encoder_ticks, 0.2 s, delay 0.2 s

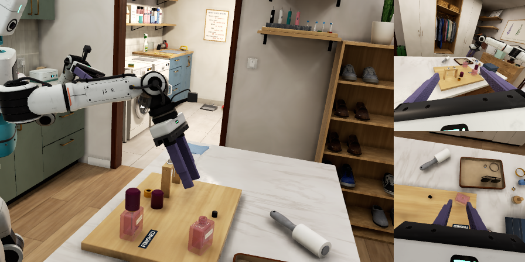R joints 105 66 -96 65 76 -77 -142, 582 -612 207, 37 -28 -88, -61 -79 0, 44. L joints 35 20 -12 127 -107 73 10, 453 4 324, 38 -90 -20, -84 -42 35, 128. Torso joints 385. Camera 245 -1423 603, 37 88 -29, 93 -36 9
3240,2797,959,2791,2907,1170,427,44,2448,2276,1910,3496,833,2881,2164,128,385

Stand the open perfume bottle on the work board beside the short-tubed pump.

3160,2740,970,2615,2950,1267,311,44,2447,2276,1911,3497,834,2881,2164,128,385
